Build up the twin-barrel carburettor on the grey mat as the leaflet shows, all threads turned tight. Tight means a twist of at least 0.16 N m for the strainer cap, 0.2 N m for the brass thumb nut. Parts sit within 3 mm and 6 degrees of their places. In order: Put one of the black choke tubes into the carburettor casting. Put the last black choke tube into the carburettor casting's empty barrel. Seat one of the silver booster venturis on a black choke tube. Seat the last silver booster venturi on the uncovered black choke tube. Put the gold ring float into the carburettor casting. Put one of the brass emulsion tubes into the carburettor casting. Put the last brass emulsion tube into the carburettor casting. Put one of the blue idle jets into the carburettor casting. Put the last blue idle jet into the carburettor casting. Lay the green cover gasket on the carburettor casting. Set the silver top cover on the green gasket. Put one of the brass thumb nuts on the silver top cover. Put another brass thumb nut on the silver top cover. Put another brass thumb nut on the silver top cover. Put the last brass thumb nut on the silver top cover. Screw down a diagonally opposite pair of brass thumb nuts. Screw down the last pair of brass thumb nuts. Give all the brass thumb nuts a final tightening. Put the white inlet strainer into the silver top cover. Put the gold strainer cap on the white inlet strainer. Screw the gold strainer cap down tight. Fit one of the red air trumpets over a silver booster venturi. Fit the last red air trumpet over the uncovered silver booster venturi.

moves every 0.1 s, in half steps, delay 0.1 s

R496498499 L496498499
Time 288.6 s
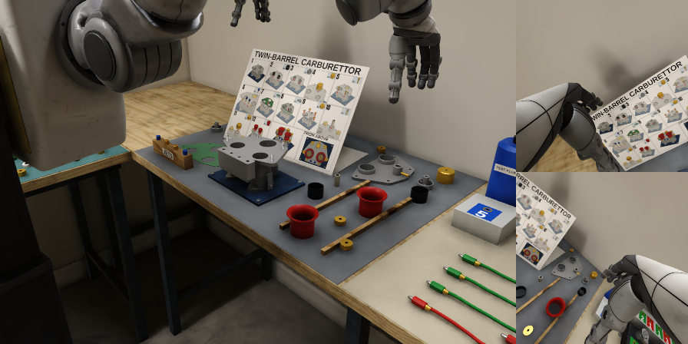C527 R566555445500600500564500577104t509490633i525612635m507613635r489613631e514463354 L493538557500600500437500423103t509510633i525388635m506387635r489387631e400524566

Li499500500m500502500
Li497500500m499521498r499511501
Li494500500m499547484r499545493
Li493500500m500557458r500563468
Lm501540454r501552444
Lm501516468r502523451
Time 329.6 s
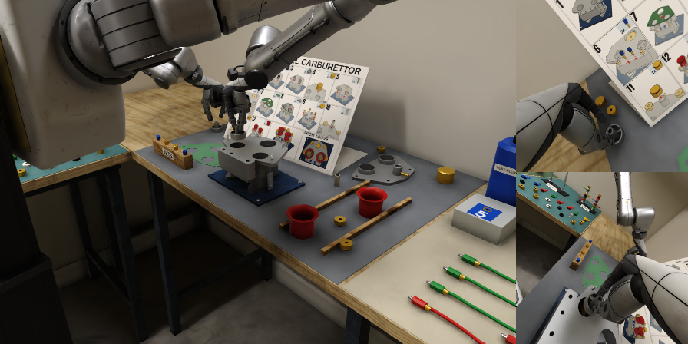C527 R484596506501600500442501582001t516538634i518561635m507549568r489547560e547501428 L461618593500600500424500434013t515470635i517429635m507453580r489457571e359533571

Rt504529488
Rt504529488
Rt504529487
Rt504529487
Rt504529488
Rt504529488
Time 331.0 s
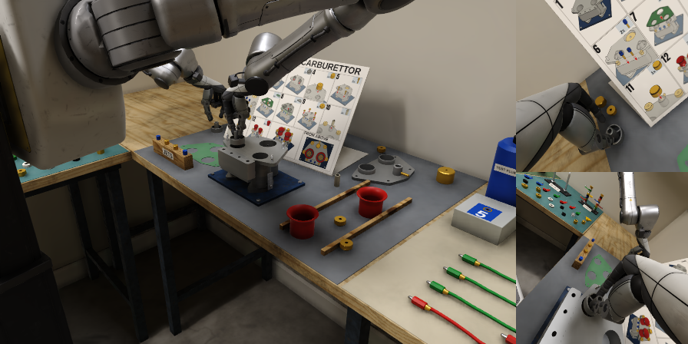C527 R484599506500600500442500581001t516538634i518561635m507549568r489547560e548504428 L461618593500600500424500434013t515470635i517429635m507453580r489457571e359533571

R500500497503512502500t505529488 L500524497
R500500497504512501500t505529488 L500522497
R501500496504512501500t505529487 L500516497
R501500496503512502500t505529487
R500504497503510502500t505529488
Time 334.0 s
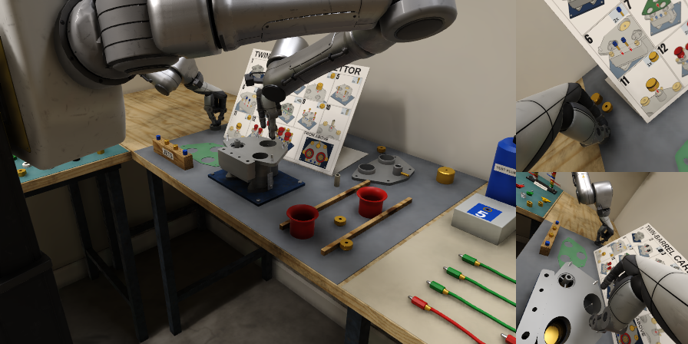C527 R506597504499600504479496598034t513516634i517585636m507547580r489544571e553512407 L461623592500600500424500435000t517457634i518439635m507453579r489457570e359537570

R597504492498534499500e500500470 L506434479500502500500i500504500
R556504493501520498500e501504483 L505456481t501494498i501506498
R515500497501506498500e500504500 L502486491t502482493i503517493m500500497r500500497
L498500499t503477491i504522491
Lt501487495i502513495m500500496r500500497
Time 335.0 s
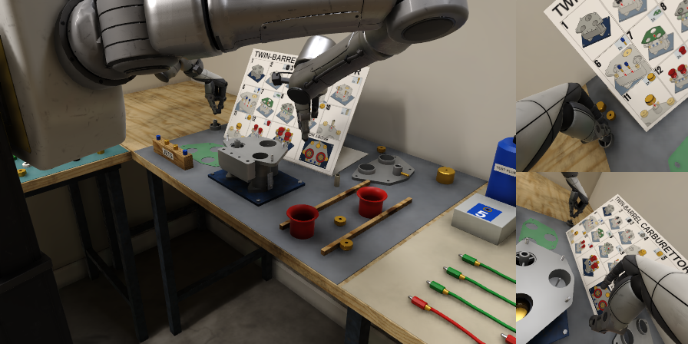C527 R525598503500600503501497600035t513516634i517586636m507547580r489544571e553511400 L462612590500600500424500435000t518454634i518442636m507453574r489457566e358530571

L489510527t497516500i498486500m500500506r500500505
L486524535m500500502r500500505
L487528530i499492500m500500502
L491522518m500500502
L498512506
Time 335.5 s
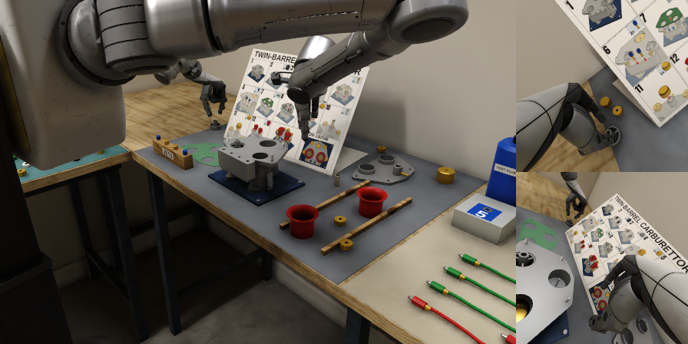C527 R525598503500600503502497600035t513516634i517586636m507547580r489544571e553511400 L459617597500600500424500435013t515470634i516428636m507453578r489457571e357532571

R500498497
R504486498
R512474497500502500500 Lt500499500
R539484495500514500500
R571504494500526500500
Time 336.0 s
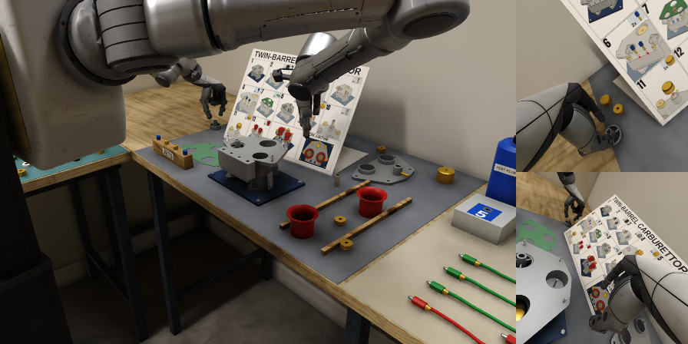C527 R527595503500600503502497600035t513516634i517586636m507547580r489544571e552509399 L459618598500600500424500435015t515471634i516427636m507453580r489457571e358533571

R592518493500532500500 L498498499
R600522492498534499500
R602522493498534499500e502512501
R600520492500536500500e501512508
R600520492500536500500
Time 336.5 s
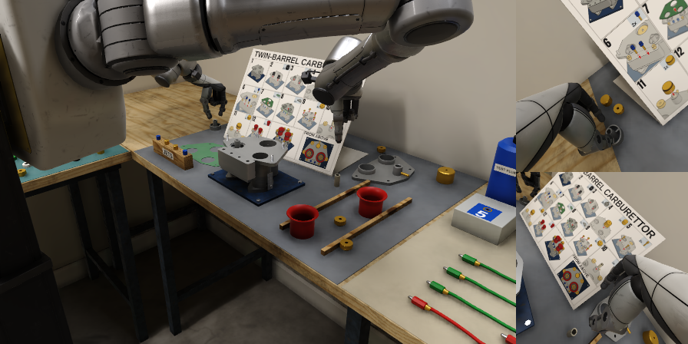C527 R551599501500600502530498595035t513516634i517586636m507547580r489544571e552512396 L459618598500600500424500435014t515470634i516427636m507453580r489457571e358533571

R600522492498536499500
R602524493498536499500
R601524494500536497500
R601524494500536497500
R600524492500536500500e501524534
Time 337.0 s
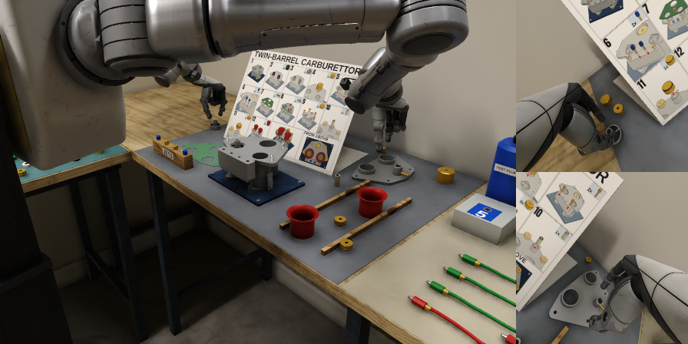C527 R579606499500600501560499580035t513516634i517586636m507547580r489544571e553516399 L459618598500600500424500435014t515470634i516427636m507453580r489457571e357533571

R599524493500534500500e500524546
R601524494500536497500e500530553
R599526493500536497500
R592528493500534497500
R569528496500526497500
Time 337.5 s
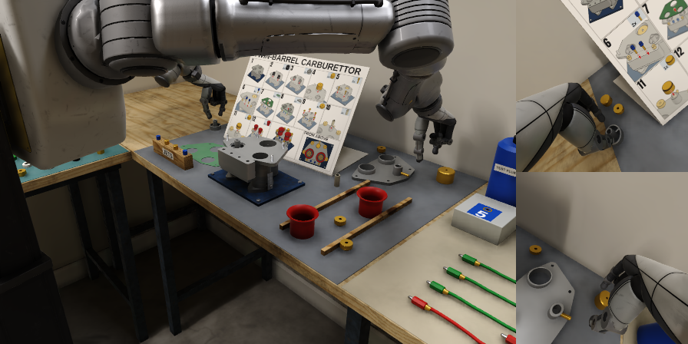C527 R607613497499600500583500556035t513516634i517586636m507547580r489544571e553523409 L459618598500600500424500435014t515470634i516427636m507453580r489457571e357533571

R542524498500516497500
R520514498500508497500
hold
hold
R496498499
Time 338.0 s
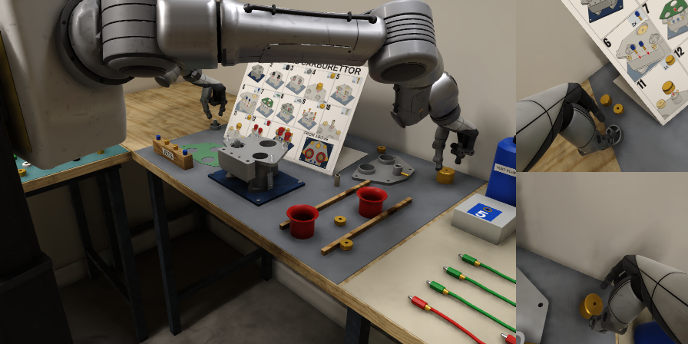C527 R618618497500600500590500544035t513516634i517586636m507547580r489544571e552529416 L459618598500600500424500435014t515470634i516427636m507453580r489457571e357533571

hold
hold
R496498499
R494498501
hold
hold
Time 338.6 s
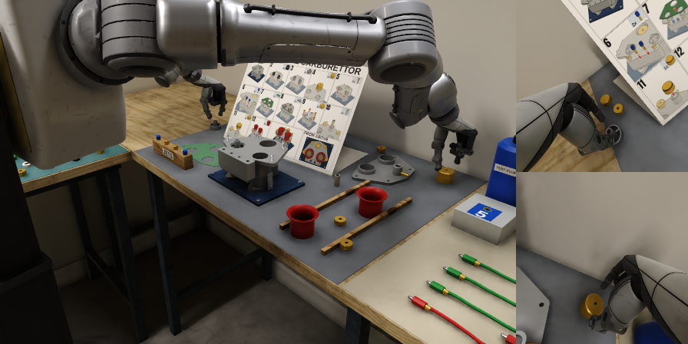C527 R618619497500600500590500544035t513516634i517586636m507547580r489544571e552530416 L459618598500600500424500435014t515470634i516427636m507453580r489457571e357533571

hold
L498512499502498501500
L498524499
L498524499
L498518499
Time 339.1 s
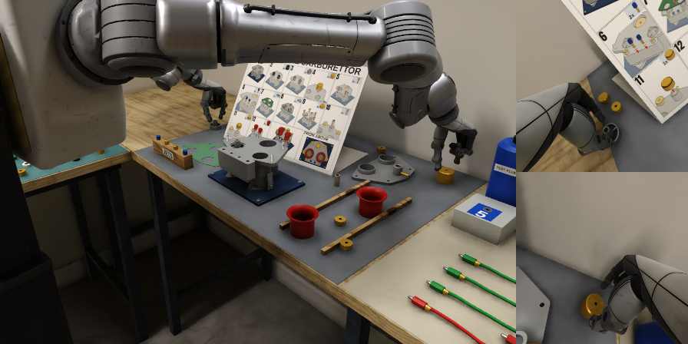C527 R618619497500600500590500544035t513516634i517586636m507547580r489544571e552530416 L459622598500600500424500435014t515470634i516427636m507453580r489457571e358535571

L497510498
hold
L498498499
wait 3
Lt501498500i500502500
Lt501496500i500504500
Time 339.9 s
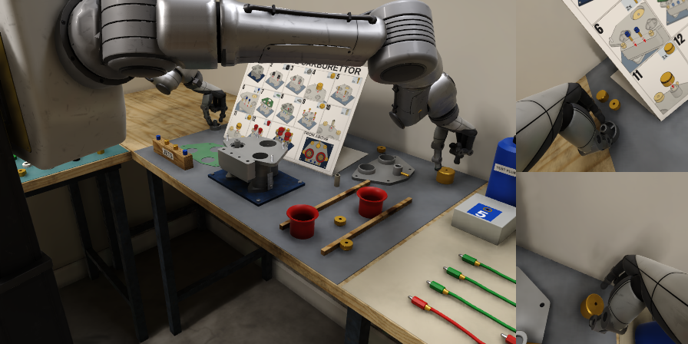C527 R618619497500600500590500544035t513516634i517586636m507547580r489544571e552530416 L459624598500600501424500434014t515470634i516427636m507453580r489457571e358537570

hold
Lt500497500i500504500
Lt500497500i500504500
Li500504500
Lt500497500i500504500
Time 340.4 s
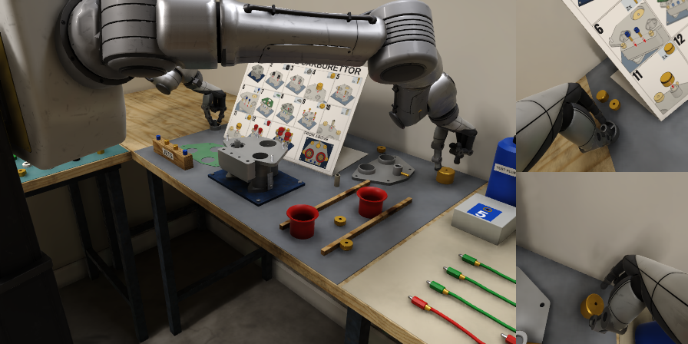C527 R618619497500600500590500544035t513516634i517586636m507547580r489544571e552530416 L459624598500600501424500434006t516465634i517433636m507453580r489457571e358537570

Lt501497500i501504500
Lt501497500i501505500
Lt501496499i501506498
Lt503485494i503517493m500500497r500500498
Lt506474489i505526488r500500497
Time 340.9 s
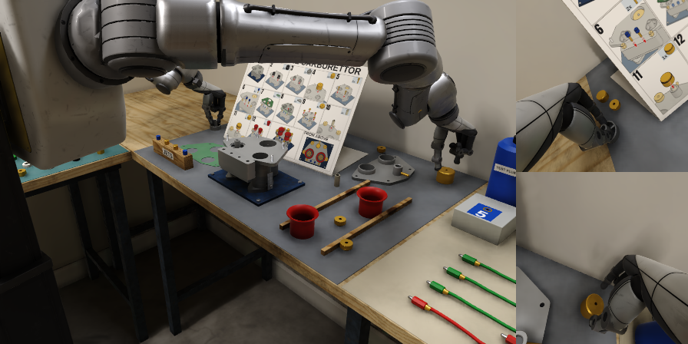C527 R618619497500600500590500544035t513516634i517586636m507547580r489544571e552530416 L459624598500600501424500434002t516463634i517437636m507453580r489457571e358537570

L500484497t506471487i505528486m500500496r500500497
L502456491500502500500t503471488m500500497r500500497
L507434475500504500500t503472488m500500497r500500497e501452506
L514424450500506500500t503472488m500500497r500500497
L524428427500506500500t503472488m500500497r500499497
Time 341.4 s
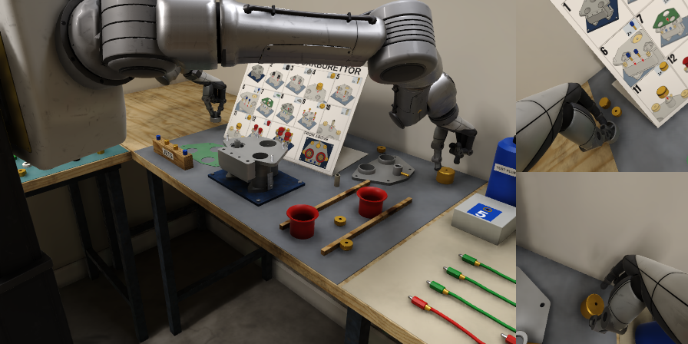C527 R618619497500600500590500544035t513516634i517586636m507547580r489544571e552530416 L460616596500600501424500436000t517462634i518438635m507452575r489457567e358532571

L529440414499506502500t503472488m500500497r500499497
L532452406499506502500t503472488m500500497r500499497
L534460405498506499500t503472488m500500497r500499497e539488502
L534466400498508499500t503472488m500500497e549488502
L534470397499508502500t503472488m500499498r500499499
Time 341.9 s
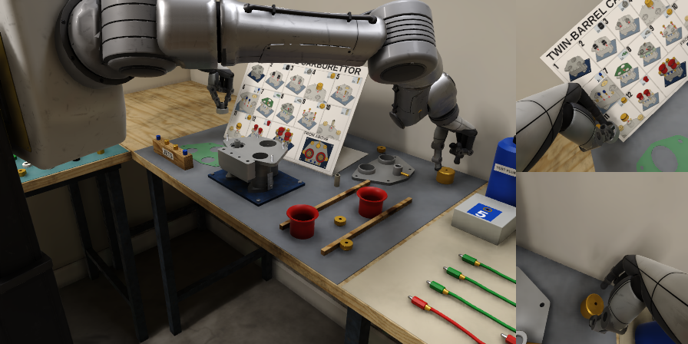C527 R618618497500600500590500544035t513516634i517586636m507547580r489544571e552530416 L469600570500600501420501440000t517462634i518438635m507452570r489455561e362525572

L534476397499506502500t503472488r500498499
L536476399500506500500t504472488
L534482397500506500500t504472488e572506492
L534484397500508500500t504472488e576502490
Re499502512 L534486397500508500500t504472488e582504485
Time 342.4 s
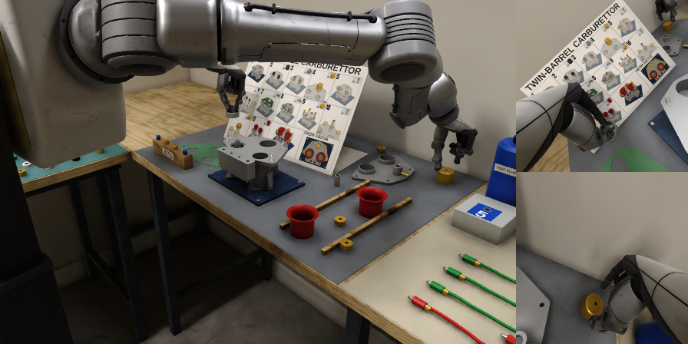C527 R618618497500600500590500544035t513516634i517586636m507547580r489544571e552529416 L479594542500600501416500445001t517462633i518438635m507451568r489453560e378525571

L534490397497506500500t504472488e583508481
L536488399497506500500t504472488
L533496396500508500500t504472488
L534496397500508500500t504471488
L534500397500506500500t504471488e587512459
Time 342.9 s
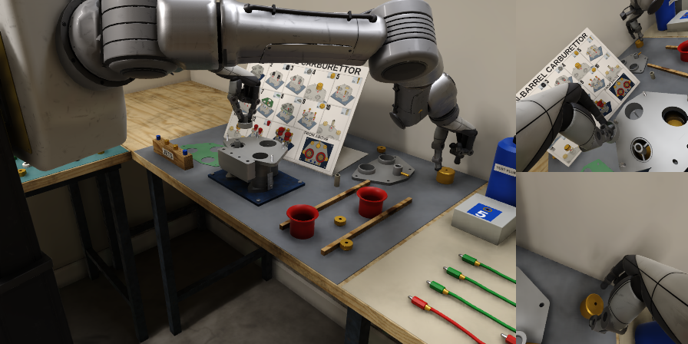C527 R618619497500600500590500544035t513516634i517586636m507547580r489544571e552529416 L489592514500600501413500451001t517462634i518438635m507451568r489453560e401527565

L533504399500506500500t504472488e588512452
L532510401498506499500t504472488e580520449
L524518420498506499500t504472488e564524453
L515524448t504472488
L506524476t504472488
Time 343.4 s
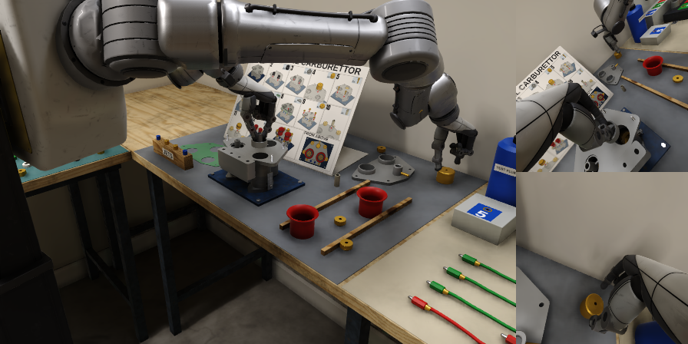C527 R618619497500600500590500544035t513516634i517586636m507547580r489544571e552529417 L498596490499600500410500456001t517461634i518438635m507451568r489453560e424532552

L499516492t504472488
Lt504472488i505528487
L497500500t504472488
Lt504472488
Lt504472487
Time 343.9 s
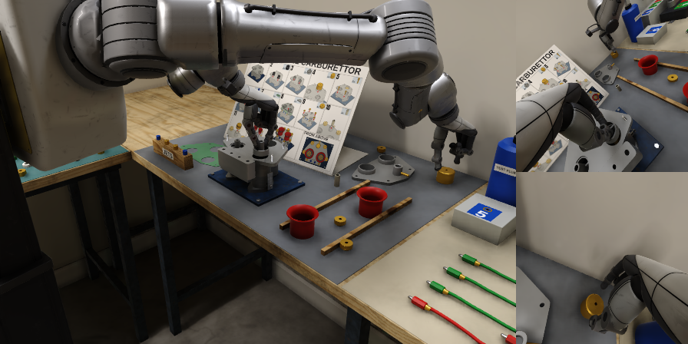C527 R618619497500600500590500544035t513516634i517586636m507547580r489544571e552529417 L499599488500600500410500456001t517461634i517438635m507451568r489453560e426535550

Lt504472487
R496504499 L496498499501496498500t504472487
R497516498 L493500499504490495500t504473488i506529486
R497524498500502500500 L493504499504488495500t504473488
R497522498 L496508499t504473488
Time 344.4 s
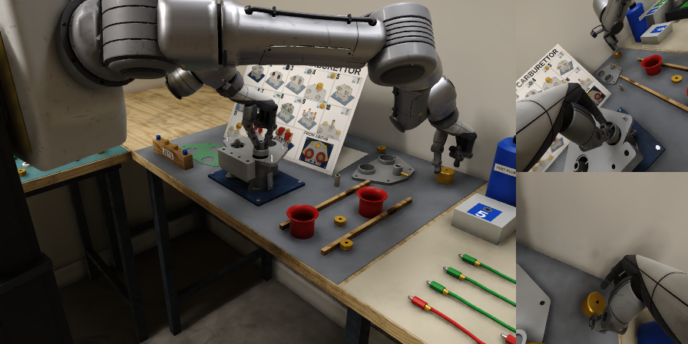C527 R618621497500600500590500544035t513516634i517586636m507547580r489544571e552530417 L498599488502600501412502452000t517461633i517437635m507451568r489453560e426536550

R497516498500500500500 L497508500t504473488
L497508500t504473488
L497510500t504473488
L496516502t504473488
L499520502t504472488
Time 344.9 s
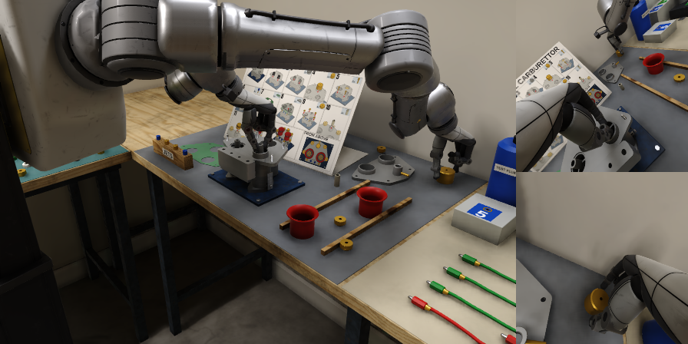C527 R618624496500600500590500543035t513516634i517586636m507547580r489544571e551533418 L498601488503600502413503450001t517462633i517438635m507451568r489453560e427538549

L500524503502500501500t504471488i505527488
L502522501t505470487i505524488
Lt505468487i504522490
L497504500t505469486i505525488
Lt505470487
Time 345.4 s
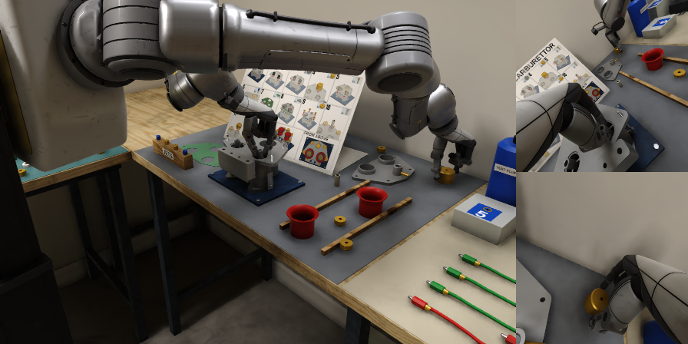C527 R618625496500600500590500543035t513516634i517586636m507547580r489544571e551534418 L499605488502600502413503451001t516463634i518440635m507451568r489453560e427541548

Lt505470487
Lt505470487
Rt501503500i500498500 Lt504477491i504520491
Rt501506500i500495500 Lt501492498i501507498
Lt500501500i499500500
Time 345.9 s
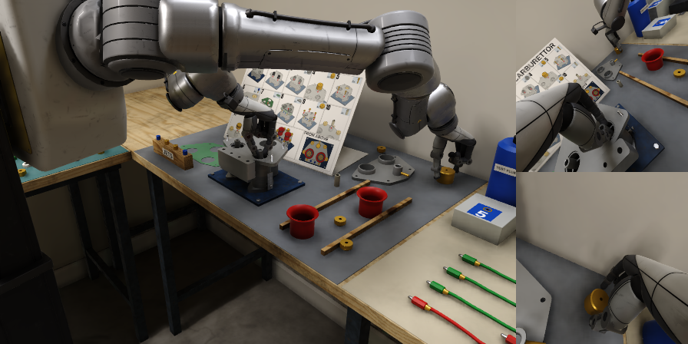C527 R618625496500600500590500543033t513517634i517585636m507547580r489544571e551533418 L498605488502600503413503450001t516463634i520439635m507451568r489453560e427541548

R496496499500502500500i500495500 Li498499500
Rt501502500i500495500 Lt500501500i499500500
Rt500502500i499495500 Li499500499
Rt501503500i500495500 Lt500502499i499498499
Rt501504500i500499500 Lt499506500i499492499m500501503r500502503
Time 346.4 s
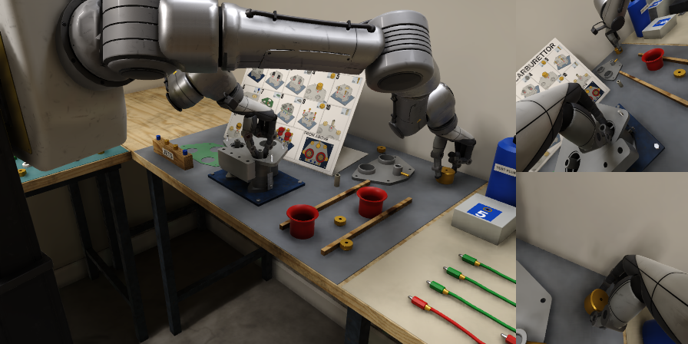C527 R618624496500600500591500542024t514522634i516577636m507547580r489544571e551533418 L498605488502600503413503450005t516465634i517437635m507451568r489453560e427541548

Rt500503500i501496499 L497494500498502499500t499507500i499491500m500501504r500501505
Rt500508499i501490498m500500498r500500498 L494474501498506499500t499507501i499494501m500501508r500501506e495474509
Rt501513497i502484496m500500496r500500497 L489454504501512498500t499507501m499500505r500501506
Rt501514497r500500497 L472450519501522498500t500500501m499499504r500501505
Rt501515497i501485497m500500497r500500497 L455458531500532500500t500498500i500501500m500500502r500502504
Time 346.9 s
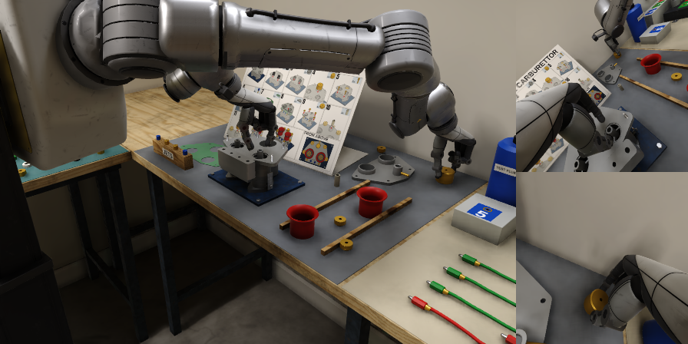C527 R618625496500600500591500542022t514523634i517575635m507547577r489544569e551533418 L497599489503600502410504457017t515473634i516428636m507453576r489455568e425536550

R494494501t501515497m500500497r500500497 L442470541500536500500m500500502r500501503
R494488501500498500500t501515497m500500497r500500497 L440482545500536500500t500498500m500500502e406466556
R484474501t501515497m500500497r500501497 L440492545500536500500m500500502e400468551
R470460500t501515497m500500497r500501497 L438496543500536500500m500500502
R440454502t501515497m500500497r500501497 L437498545500536500500m500500502
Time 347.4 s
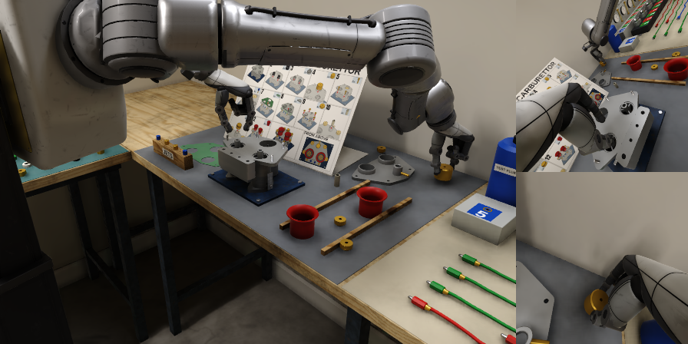C527 R616621497500600500590500543022t514523634i516575636m507547572r489544564e551531417 L483593501504600502401504489013t515470634i516428636m507453579r489456571e403527564

R415452505t501515497m500500497r500501497 L437502545498536499500
R403456508t501515497m500501497 L437504545497536500500
R399460510t501515497r500501498e503468487 L438506548499536502500e447476510
R397464509t501515497r500501499e501470496 L440506547500538500500e419442506
R397466511t501515497 L440508547498538499500
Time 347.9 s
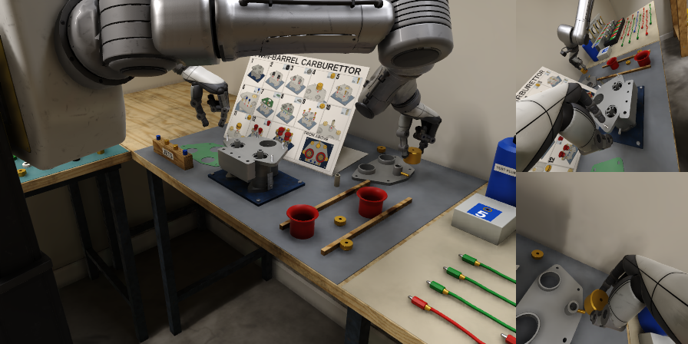C527 R593610499500600501590499543022t514523634i516575636m507548568r489546560e553522408 L466595512504600501403504523013t515470634i516428636m507453580r489456571e376520571

R396468510t501515497 L440508547497536500500
R397468509t501515497 L440512545499536502500
R397470509t501515497 L443514544499536502500
R400472508t501515497e497486523 L445514541499534502500
R422480506t500515497e496486528 L459510534500526500500
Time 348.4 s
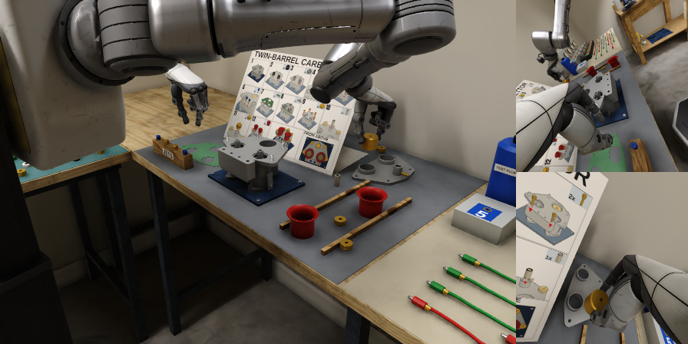C527 R565601502500600501590499543022t514523634i516575636m507548568r489546560e553517407 L450598525505600497417506555013t515470634i516428636m507453580r489456571e362501569

R446486504t500515497i503485496 L470508525502518501500
R456490504t500515497 L475508519500514503500
R458490502t500515497 L484504518500514500500e534468489
R455488503t500515497i502486496 L479504517502516501500e508500499
R434484504t500515497 L462516523500522503500e495516506
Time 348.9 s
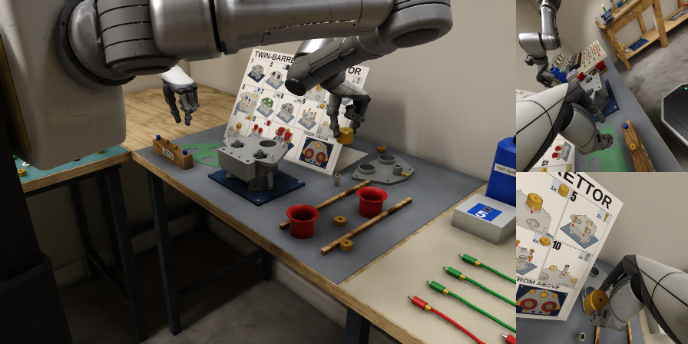C527 R552598503500600500590500543022t514523634i517574636m507548568r489546560e553515411 L444599531506600497426507567013t515470634i516428636m507453580r489456571e368485565

R408478507t500515497 L445528535500530503500e491524508
R396476510t500515497 L444536540499536502500e494532511
R394480509t500515497i501486497 L449542536499536502500e500540513
R394486509t500515497 L466544524499530502500e507544513
R394488509t500515497 L483542512499522502500e513546513
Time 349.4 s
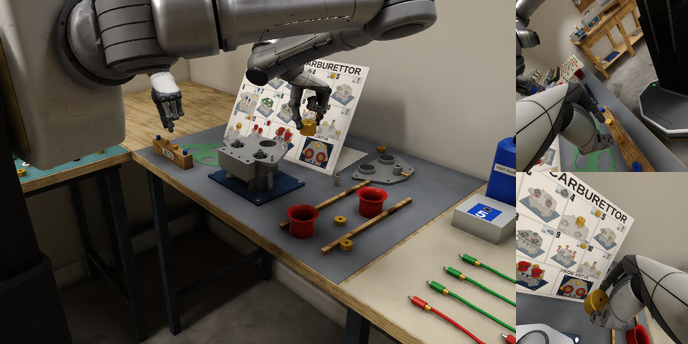C527 R526593505500600501590500543022t514523634i517575635m507548568r489546560e551514421 L431608540504600495450506586013t515470634i516428636m507453580r489456571e365492567

R398498507t501515497 L493526502499512502500e511534509
R407508506t500515497 L498508499
R434522504t500515497
R464530500t500515497
R487526497t500515497
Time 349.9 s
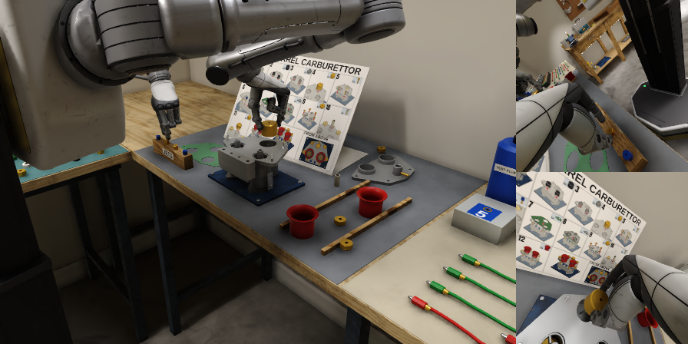C527 R504596508500600500590500543022t514523634i516575635m507548568r489546560e545519440 L429613541503600494457506590013t515470634i516428636m507453580r489456571e366498569

R497516498t500515497
Rt500515497
Rt500515497
R500498497t500515497 L498498499
Rt500515497
Rt500515497
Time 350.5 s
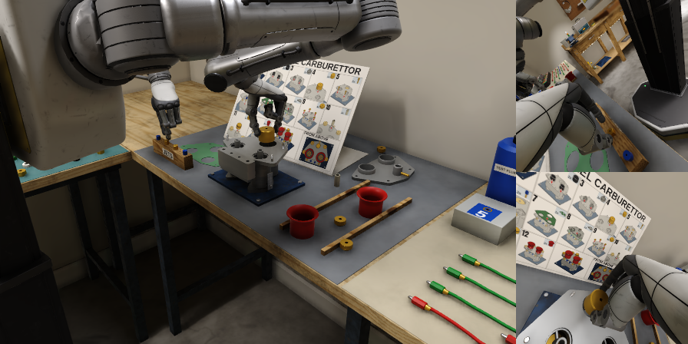C527 R503599508500600500590500543022t514523634i516575635m507548568r489546560e544522441 L429613541503600494457506590013t515470634i516428636m507453580r489456571e366498569

Rt500515497
Rt500515497
R502498497t500515497 L502498497
Rt500515497
Rt500515497
Rt500515497
Rt500515497
R500500497t500515497 L500500497500498500500t500499500i500502500
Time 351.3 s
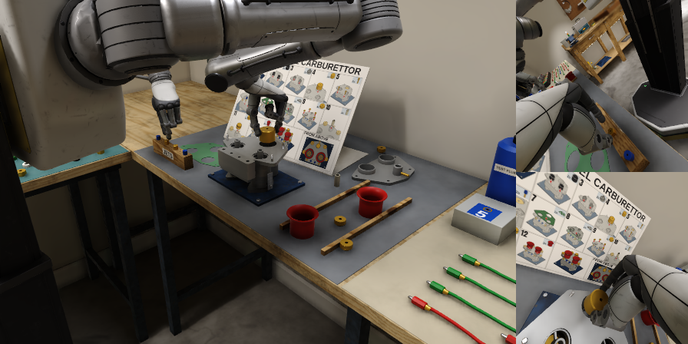C527 R503599508499600500590500543022t514523634i516575635m507548568r489546560e545522441 L430613541503600494457506590013t515470634i516428636m507453580r489456571e366498569

R501500496t500515497 L497504498500490500500
R502502497t500515497 L497508498500484500500t500499500e476520504
R500504497t500515497 L497508498501482498500e466526504
R500506497t500515497 L498510496501480498500e466530504
R500508497t500515497 L497510498500480500500e465530503
